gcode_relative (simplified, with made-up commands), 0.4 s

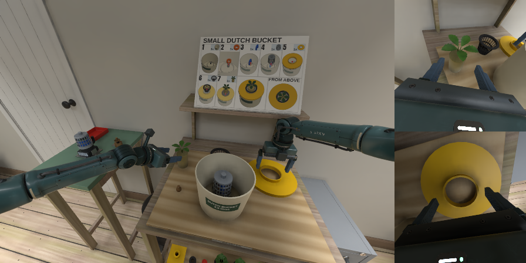R 558 -367 72, 0 1 -100, -25 -97 -1, 110. L 612 66 126, 61 -63 -49, -72 -69 -1, 72. Base. Camera 119 -6 529, 86 -6 -51, -7 -100 0

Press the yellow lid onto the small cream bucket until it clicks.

T1 G91 G1 X-0.8 Y-0.2 Z-8.0 A0.0 B0.0 C0.0 S106.0
